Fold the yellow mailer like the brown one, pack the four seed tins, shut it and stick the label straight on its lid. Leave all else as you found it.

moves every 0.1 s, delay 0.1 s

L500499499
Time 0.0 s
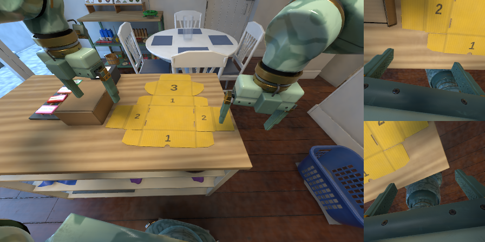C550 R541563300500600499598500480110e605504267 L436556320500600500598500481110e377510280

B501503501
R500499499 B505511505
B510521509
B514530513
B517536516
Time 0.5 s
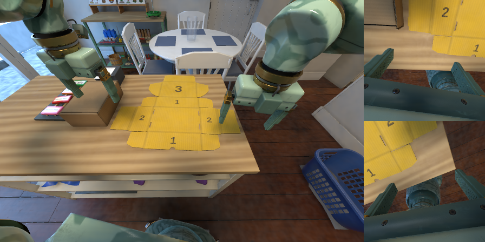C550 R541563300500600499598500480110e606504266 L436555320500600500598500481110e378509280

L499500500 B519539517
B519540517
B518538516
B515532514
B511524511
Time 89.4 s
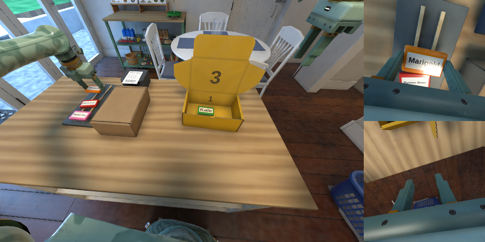C550 R588539342500600499517500598041e599511275 L391587375502599514599499489074e385529295

L536462487
L554485481499501500500e498488495
L562496478499502500500e501488498
L564498477
L565499476
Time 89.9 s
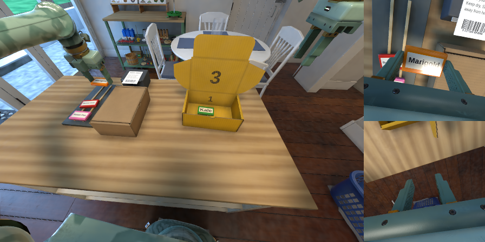C550 R589539342500600499517501598041e599511275 L412574367502599514599500487074e384521293

L565500476499502499500
L565500476
L565499476
L565499477500501499500
L565500479500502499500
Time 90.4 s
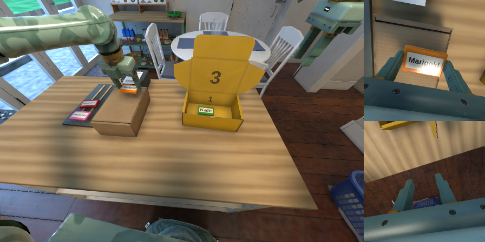C550 R589540342500600499517500598041e599511275 L443574357502599514599500485074e393517299

L566500484e543487520
L567500490500502500500
L567499495
L568499498500500499500
L568499499
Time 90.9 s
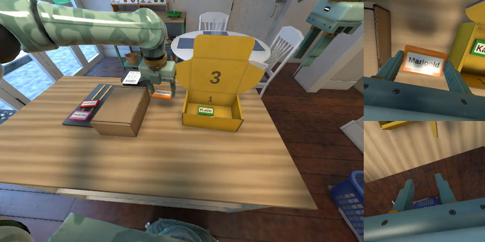C550 R589539342500600500517500598041e598511275 L482574349502599514598500482074e417511310

L568500499
L567501500
L564506501
L547527504
L526547507
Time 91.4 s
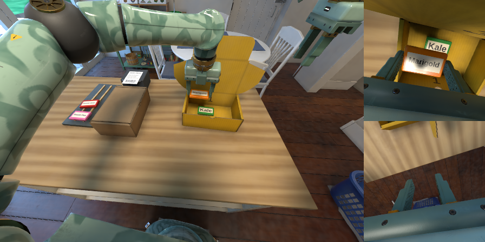C550 R588539342500600500517500598041e598511275 L518575349502599513599500483074e452514312

L510552506
L502546503501501499513
L500527501
hold
hold
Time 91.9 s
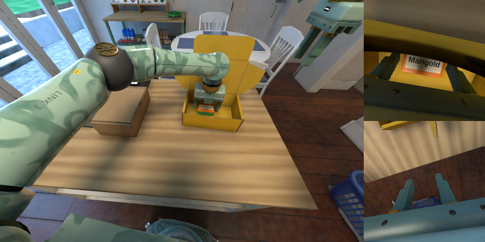C550 R588539342500600500517500598041e599511275 L525598351503599514598500482087e461529312

hold
hold
hold
hold
L499472494e495479499
L496445489500500500513e489461498
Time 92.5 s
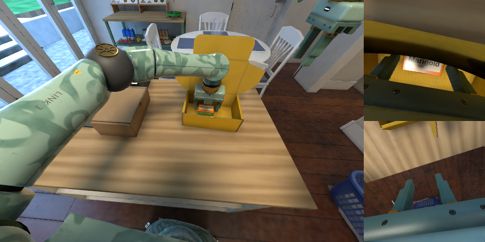C550 R588540342500600500517500598041e598511275 L525597351503599514598500482087e460529312

L488436488
L477444488
L459464492
L442484494
L433495496499499500500
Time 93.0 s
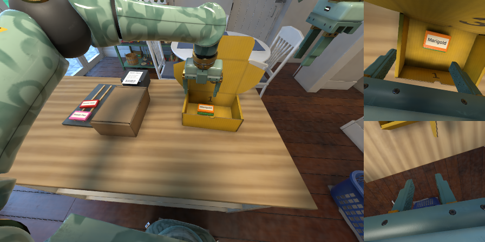C550 R588539342500600500517500598041e598511276 L512571346504599515598499482100e447511312

L432498496498499501500
L432499496497499501500
L432499495497499501500
L432499495497499501500
L432499496497499502500
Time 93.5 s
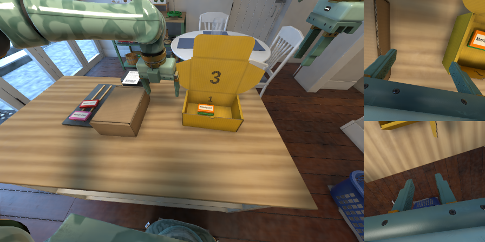C550 R589539342500600500517500598041e599511275 L476570344503599512599498484100e412510307

L432500496497499502500
L432500495497499501500
L432499495497499501500
L432499496497499501500
L432499496498498501500
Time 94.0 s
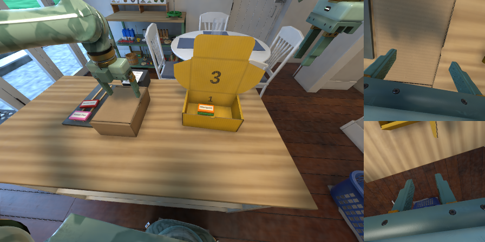C550 R589539342500600500517500598041e599511275 L443570342502600507599499485100e386515293

L432500496498498501500
L432500495497499502500
L432500495497499502500
L432500496497499501500
L435505496498499501500
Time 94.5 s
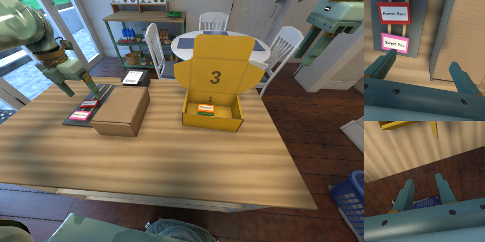C550 R589539342500600500517500598041e599511275 L404570340501600502599499488100e371523277

L454524496
L476539498499499501500
L490529499
L497510499
hold
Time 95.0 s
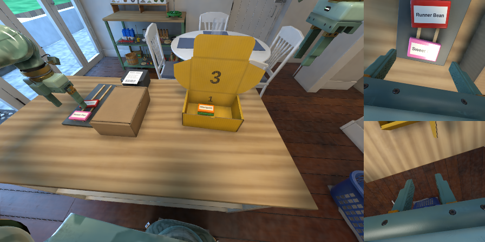C550 R588539342500600499517500598041e599511275 L387582339501600500599499489100e366529270

hold
L500517499e499499501
L500533499
L500533499
L500526498500501500500
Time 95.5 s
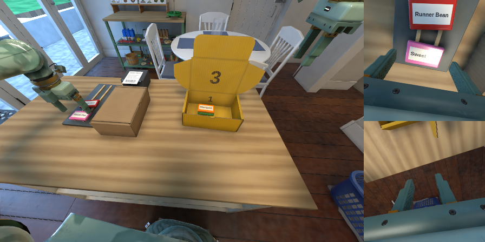C550 R589539342500600500517500598041e599511275 L387592339501600500599499489100e366530270

L500514499
hold
hold
L500499499501500500469
hold
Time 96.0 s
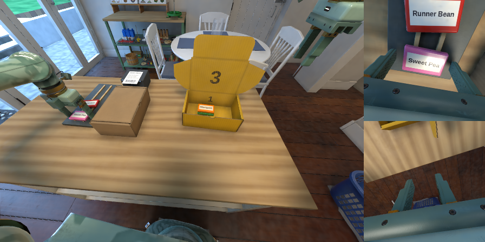C550 R589539342500600500517500598041e599511275 L387597338501600500599499488099e366531270

L500499500500500500500
hold
hold
L500500499500500500494
L500497499
L500482499
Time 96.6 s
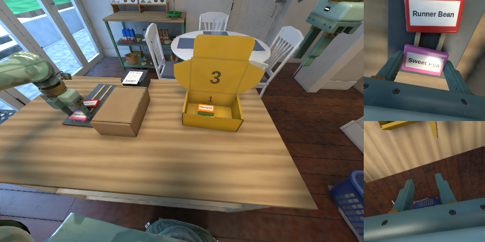C550 R589539342500600500517500598041e599511275 L387597338501600500599499488074e366531270

L501469500
L500477499
L500491499
hold
hold
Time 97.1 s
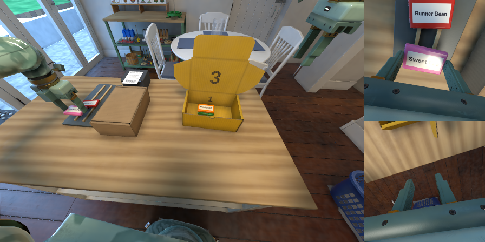C550 R589539342500600500517500598041e599511276 L387588338501600500599499488074e366530270

L507474499
L517452499
L537462499500501500500
L557484499
L566496499499501500500e516484526
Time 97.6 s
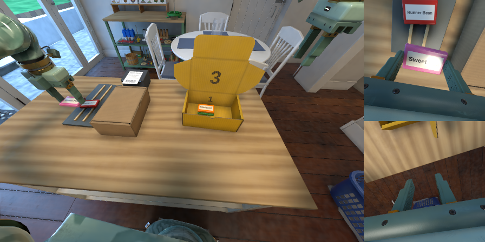C550 R589539342500600500517500598041e599511276 L395575338501600501599500488074e368527272

L568499498499502499500e519482529
L568500497e524483531
L568500498500501499500e530484531
L568500498500501499500
L568499498500502499500
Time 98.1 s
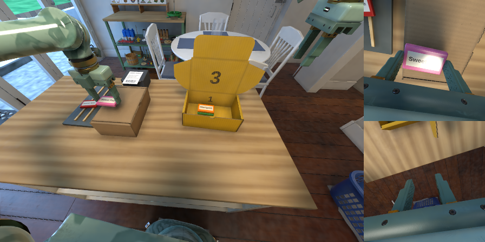C550 R588539342500600500517500598041e599511276 L431574338500600500599500486074e380518288

L568499498
L568499498501501499500
L568500498501501499500
L568500498500502499500
L568499498
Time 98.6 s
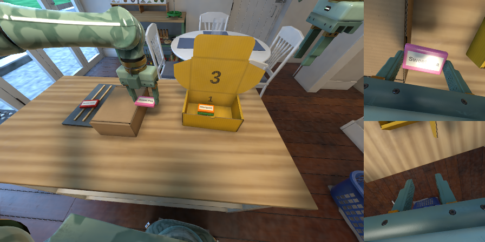C550 R588539342500600500517500598041e599511275 L467574337500600500599500483074e404511304

L569499498
L568499498
L568500498
L567504498
L562512498
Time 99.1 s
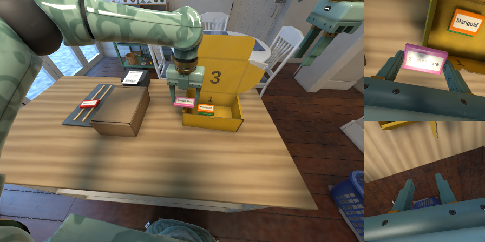C550 R588539342500600500517500598041e598511275 L504574336500600499598500482074e437510312

L542532498
L521551499
L507555500
L501547500501500499513e504525503
L500527499
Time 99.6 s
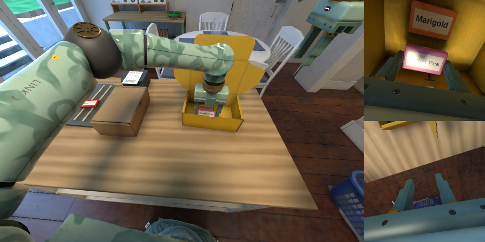C550 R588539342500600500517500598041e599511275 L523593336500600499598500482074e457523312

hold
hold
hold
hold
hold
hold
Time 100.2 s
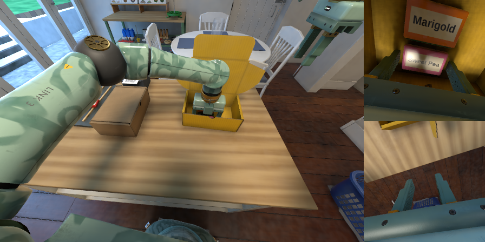C550 R588539342500600500517500598041e598510275 L523600336500600500598500482087e457526313

L500471500
L498444501500500500513
L493434501
L484440501
L464459505
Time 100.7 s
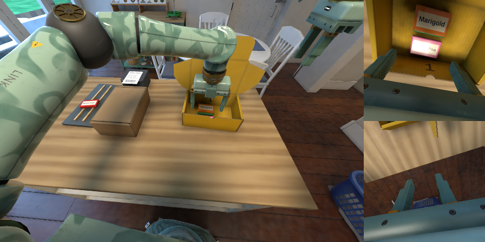C550 R588539342500600500517500598041e598511276 L521578336501600501598499482100e454516312

L445480509
L434493510499499500500
L432498510499498501500
L433500510500497501500
L433500510500496501500
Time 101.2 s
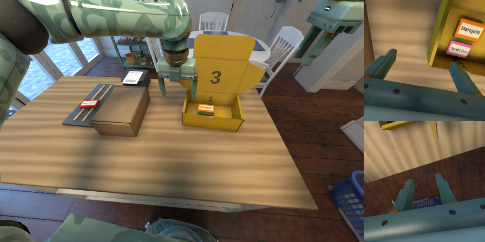C550 R588539342500600500517500598041e599511275 L491570341501600500599499484100e428509311

L432500510500495501500e448501484
L431500510500495501500
L432499509499496501500
L432500510499496501500
L432500510500495501500
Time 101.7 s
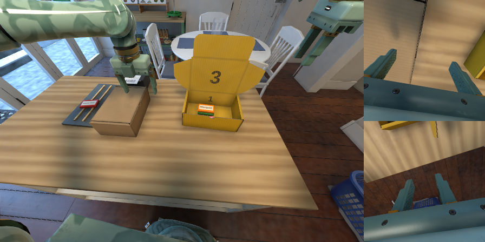C550 R588539342500600500517500598041e599510275 L455570346501600500600499492100e400511303

L432500510500495501500
L432500509500495501500
L432500509500495501500
L432500510500496501500
L433500510500496501500
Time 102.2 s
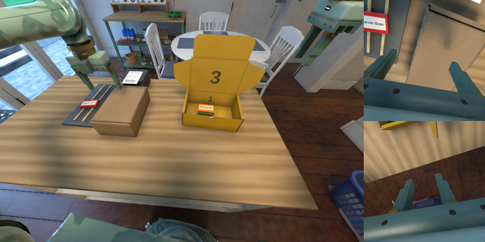C550 R588539342500600500517500598041e599510275 L419570352501600500600499501100e383517291

L433502510500495501500
L436507509500495501500
L455525506e494511494
L477540502501498501500e496512499
L491530501
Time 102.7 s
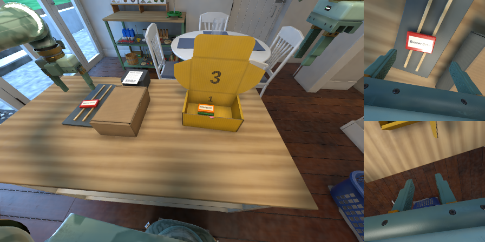C550 R588539342500600500517500598041e599510275 L390577356501600500600499508100e377523286

L497511500
L499501499
L500499499500500500500
hold
L500502500
L500516500
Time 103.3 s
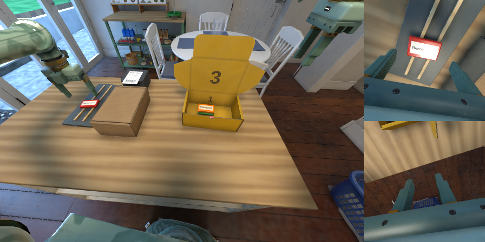C550 R589539342500600500517500598041e599511275 L388583357501600500600499508100e376525286

L500530501
L499532501
L500525500
L500513499
hold
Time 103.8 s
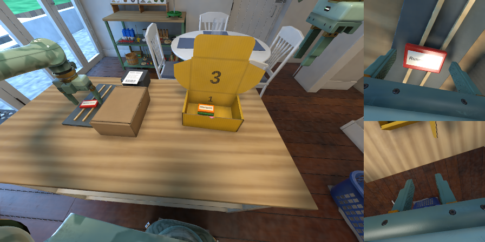C550 R588539342500600500517500598041e599511275 L388596357501600500600499509100e377530287

hold
L500499499500500500469
hold
hold
hold
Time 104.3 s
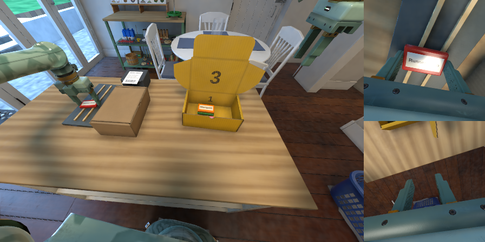C550 R589539342500600500517500598041e599511275 L388597357501600500600499508074e377530287

hold
L500499500500500500494
L500497500
L500483499
L500469499
L500475499
hold
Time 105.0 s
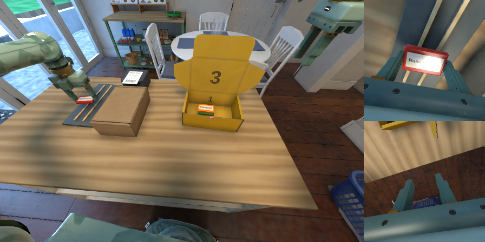C550 R589539342500600500517500598041e599511275 L388588357501600500600499508074e377528286

hold
hold
L507473499500501500500
L517451497500502500500
L537461493500504500500e504482501
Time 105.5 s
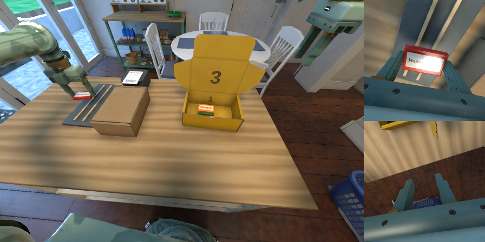C550 R589539342500600499517500598041e599511275 L390580357501600500600499507074e377526286

L556485490500505500500e507487506
L565497490499505500500e511490510
R500500500 L567499489499505499500
L567499488500506499500
L566499488500506499500
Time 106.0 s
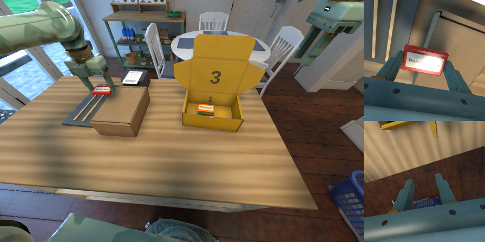C550 R588539342500600499517500598041e598511275 L421574352500600500600500498074e382519290

L567500489500506499500
L567500489500505499500
L567500488500505500500
L567499488500506500500
L567499488500506499500
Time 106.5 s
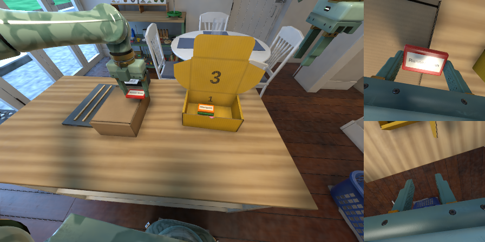C550 R588539342500600500517500598041e599511275 L456574346500600500599500488074e397514302

L566500489500505499500e547492518
L566500489500503499500e551491515
L567499488
L567500489
L566500489500500499500
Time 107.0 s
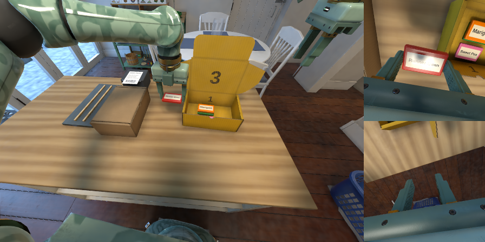C550 R588540342500600500517500598041e598511276 L492574341500600500598500482074e424510311

L566501489
L562506489
L544527492
L524548496
L509553499
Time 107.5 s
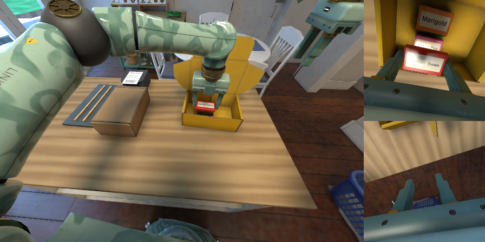C550 R588540342500600500517500598041e598511276 L520579336500600500598500482074e454514312

L502546500500500499513
L500526499
L500508499
L499500500
hold
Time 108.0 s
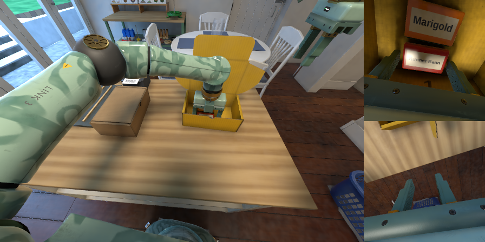C550 R588540342500600500517500598041e598511276 L523598336500600499598499482087e457526313

hold
hold
hold
R496502502502499500500 L500471500
R493504506504498501500 L500443500501502500460
R491504507505497501500 L498437501504512498460
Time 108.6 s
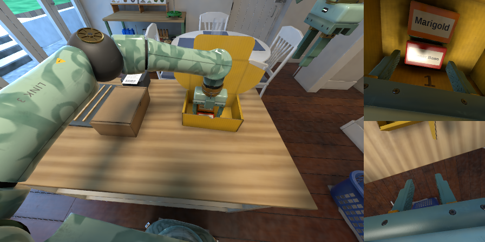C550 R587540343500600501516499599041e599511275 L523590336501600500598499482087e456523312

R491505507505497500500 L494446503507523495460e478471497
R491505507505498500500 L484456508510531494488e465483501
R491505507505498501500 L475464511511534493500e454494503
R491504507505498501500 L468471513511536493500
R491505507505497501500 L464476514512536493500
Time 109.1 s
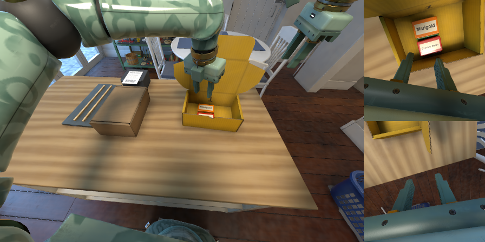C550 R583543347499599511512490599041e600515276 L515564340514598512577497436040e441511312

R491505507505497500500 L462479515512536492500
R491505507504498500500 L462479514511536492500
R491504507504498501500 L462479514511536493500
R492504506504498501500 L463480515512536493500
R494504505503498500500 L467486521512535493500
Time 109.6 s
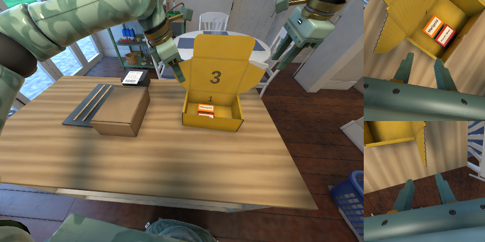C550 R578546351497598519508481598041e600520277 L494553348538591515519508402040e413520310

R494504504 L471495530511532494500
R495503504 L478507541507520496500
R497502503 L487516544
R498501501 L495513528
L499504509
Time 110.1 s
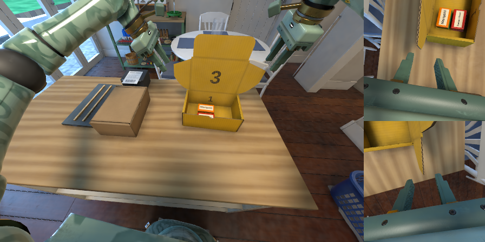C550 R576548353497598520506480598041e598521279 L482554366550586509483520403040e409530310

L500499500501500501500
hold
hold
hold
hold
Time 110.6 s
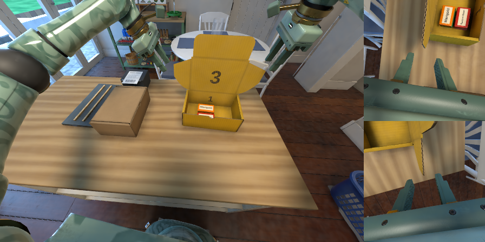C550 R576548354497598520506480598041e598521279 L482555367549586509483520404040e410531311

hold
R501499498
hold
R500499499
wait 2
R491518502498506502500 L517511500498497500500
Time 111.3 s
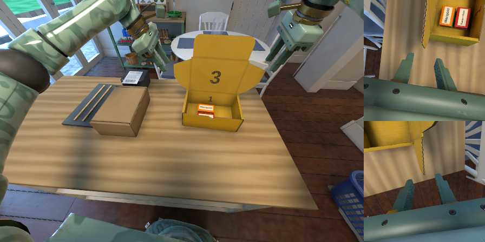C550 R576548353497598520506480598041e598521279 L482555367549586509483520404040e410531311

R484534503496512503485 L531522499495494500485
R489528498495509503500 L524518495494495500500
R495509491495503502460 L507506491495498501468
R497498490 L498499491
R499498495499500500500 L499498496499500500500
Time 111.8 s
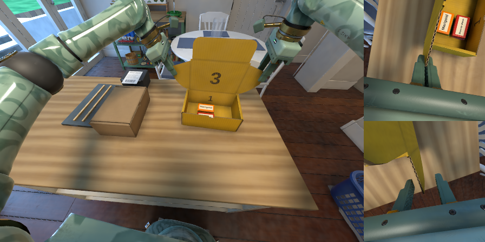C550 R571558352495599514518488598041e597525280 L491561365548588505489512401002e416533313

hold
hold
hold
R499499498500502500500 L499499498500498499500
R498500495500512501500 L500500493499488498500
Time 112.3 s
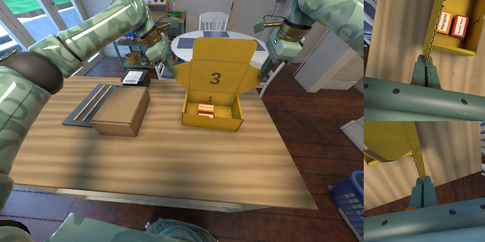C550 R571558352495599513519488598002e597525280 L491561365548588505489512401002e416533313

R496500490500525503500 L501500487498476497500
R493500486500535504500 L503499482498467497500e477492491
R490500485499540504500 L506500479497461496500e484486493
R486500486498544504500 L511500479496458496500
R482500488498547504500 L514500480495456497500
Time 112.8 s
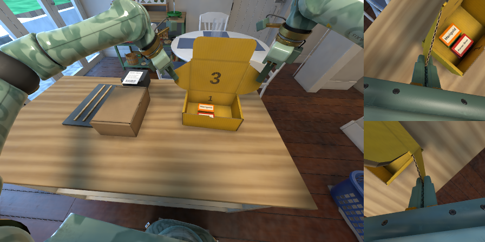C550 R568558346497599514569492572002e602522277 L492562357544585529544508411002e406530309

R480499491498547504500 L519499482495455498500
R479499493499546504500 L521499485496455498500
R480498497500542503500 L521499489497460498500
R482498500500535502500 L518499493498466499500
R486499501502525501500 L513499495500475499500
